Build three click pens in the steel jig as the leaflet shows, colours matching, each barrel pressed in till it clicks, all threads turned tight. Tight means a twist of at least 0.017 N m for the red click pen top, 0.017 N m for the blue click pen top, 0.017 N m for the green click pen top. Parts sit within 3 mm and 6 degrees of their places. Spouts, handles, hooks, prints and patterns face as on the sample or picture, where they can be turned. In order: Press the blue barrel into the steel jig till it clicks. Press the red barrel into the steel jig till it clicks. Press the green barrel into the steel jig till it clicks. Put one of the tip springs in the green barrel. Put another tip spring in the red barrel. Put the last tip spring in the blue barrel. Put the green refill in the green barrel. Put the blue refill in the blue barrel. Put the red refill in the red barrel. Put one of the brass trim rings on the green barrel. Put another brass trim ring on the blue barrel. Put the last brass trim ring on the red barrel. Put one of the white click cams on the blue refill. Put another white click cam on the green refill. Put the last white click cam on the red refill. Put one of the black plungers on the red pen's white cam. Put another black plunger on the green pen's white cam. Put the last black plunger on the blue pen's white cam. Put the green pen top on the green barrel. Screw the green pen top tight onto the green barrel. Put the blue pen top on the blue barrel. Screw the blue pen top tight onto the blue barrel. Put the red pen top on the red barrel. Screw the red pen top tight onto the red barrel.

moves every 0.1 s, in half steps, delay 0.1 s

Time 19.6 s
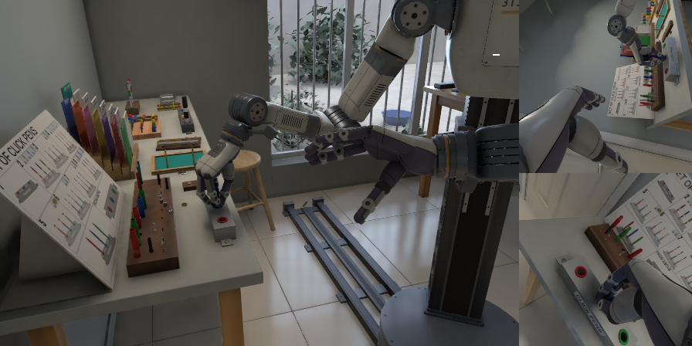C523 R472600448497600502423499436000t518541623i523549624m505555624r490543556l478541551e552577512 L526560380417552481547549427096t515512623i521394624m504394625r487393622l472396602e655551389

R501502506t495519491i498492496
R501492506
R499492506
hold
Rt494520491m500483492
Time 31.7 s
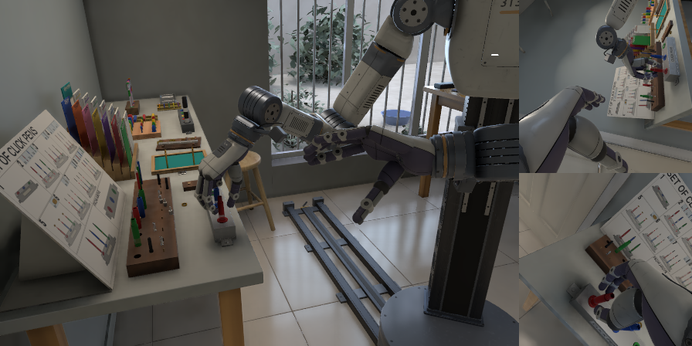C523 R476593433498600505413501451023t515528624i524567625m506567625r490540562l479540557e546577502 L526560381417552481547549427096t515512623i521394624m504394625r487393622l472396602e655551389

R498436500m500499500r500500502l500499502
R494416499500498500500r500500502
R479414491500496500500r500500502l500500501
R455428478498492498500r500500502
R429456467498490498500r500500502
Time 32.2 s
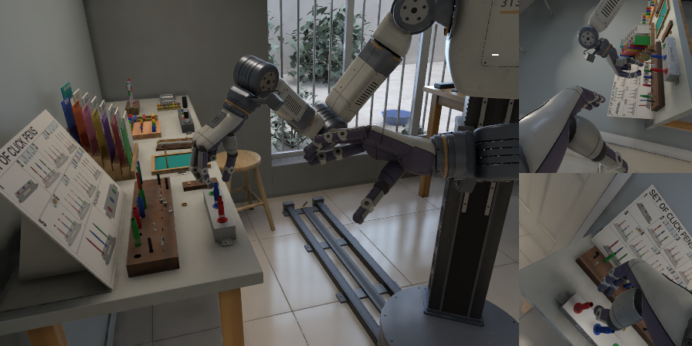C523 R473577432497600505414500449022t515528624i524565626m506566625r490540564l478539559e539572499 L526560381417552481547549427096t515512623i521394624m504394625r487393622l472396602e655551389

R414480459498490498500
R408494457496490499500
R408500457496490499500
R406500456496490499500
R406502456496490501500
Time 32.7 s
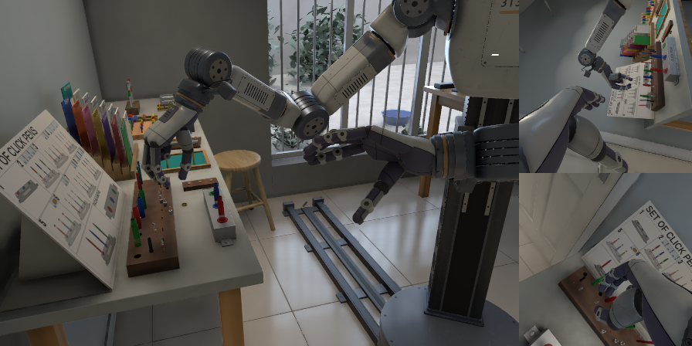C523 R450572421500600502419501441022t515528624i524565626m506566625r490540566l478539559e523558485 L526560381417552480547549427096t515512623i521394624m504394625r487393622l472396602e655551389

R416516458496490501500
R433540466496492501500
R455556478498494500500
R478560489
R494546497
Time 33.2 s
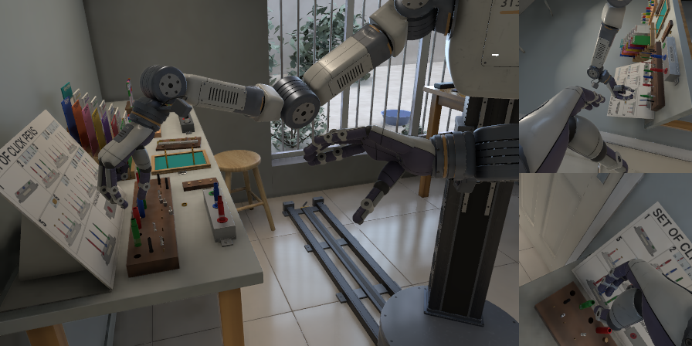C523 R435581413501600500423501436022t515528624i524565626m506566625r490540566l478539559e518550475 L526560381417552481547549427096t515512623i521394624m504394625r487393622l472396602e655551389

R500526500
hold
hold
hold
R500516500
R500530500
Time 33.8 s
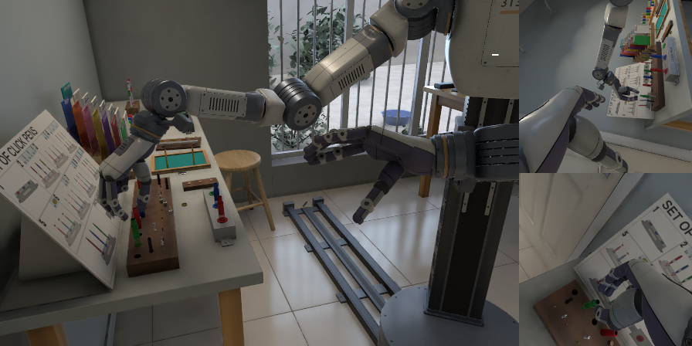C523 R435585413500600500423500436022t515528624i524565626m506566625r490540566l478539559e519551475 L526560381417552481547549427096t515512623i521394624m504394625r487393622l472396602e655551389

R502538500
R500532498
R500524500
R500516500500500502500
hold
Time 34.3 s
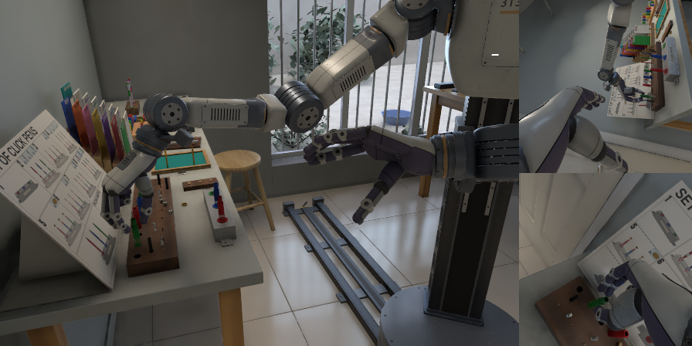C523 R435592413500600500423500436022t515528624i524565626m506566625r490540566l478539559e520553475 L526560381417552481547549427096t515512623i521394624m504394625r487393622l472396602e655551389

R500504500
hold
hold
Rt500504500i500494499m500495500
hold
Ri500494500m500495500
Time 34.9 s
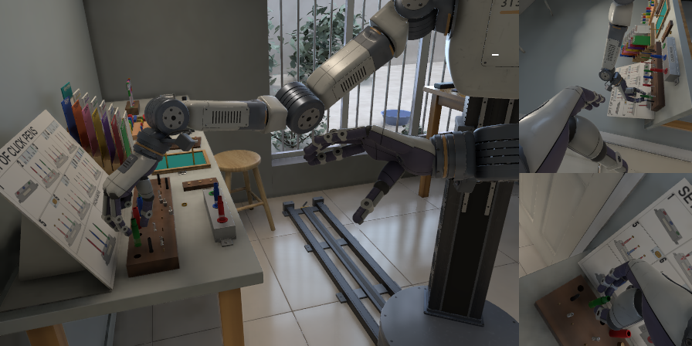C523 R435593413500600500423500436016t515531624i524561625m506562625r490540566l478539559e520553475 L526560381417552481547549427096t515512623i521394624m504394625r487393622l472396602e655551389

Rt500503500i500496500m500495500
Rt500503500i500496500m500495500
Ri500495500m500495500
Rt500503500i500496500m500495500
Rt500499500i500495500m500500499
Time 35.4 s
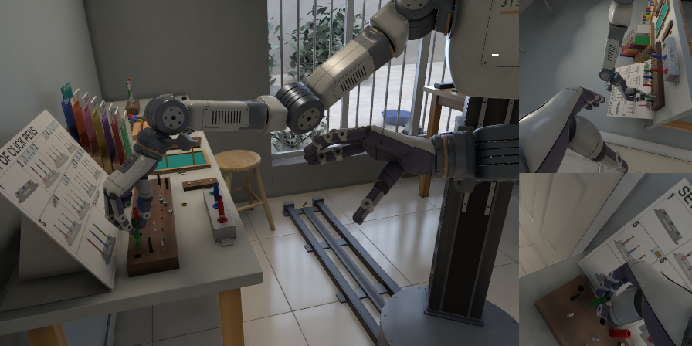C523 R435593413500600500423500436007t515534624i524554625m506556626r490540566l478539559e520553475 L526560381417552481547549427096t515512623i521394624m504394625r487393622l472396602e655551389

Rt500502500i499499500m500498499
Rt500506498i499499499m500497498r500500498l500500498
R500492500t500506498m500497499r500500497l501500497
R500474500t500505499i500498499
R500450502m500497499r500500497l501501498
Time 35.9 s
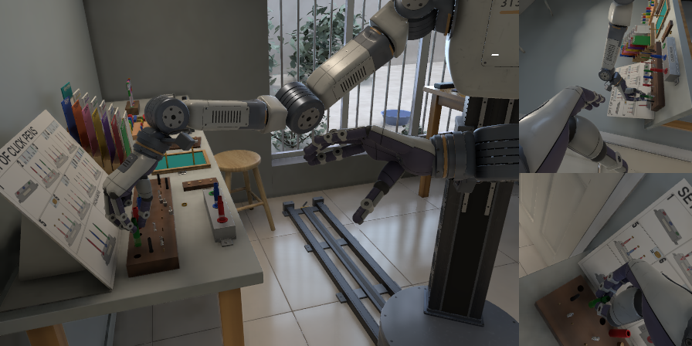C523 R435591413500600500423500436005t515534624i523554625m506556625r490540563l479539557e520553475 L526560381417552481547549427096t515512623i521394624m504394625r487393622l472396602e655551389

R501426504r500501498
R510420519l500501499
R526428543
R541452567
R549476584m500496499r500500499l500500499
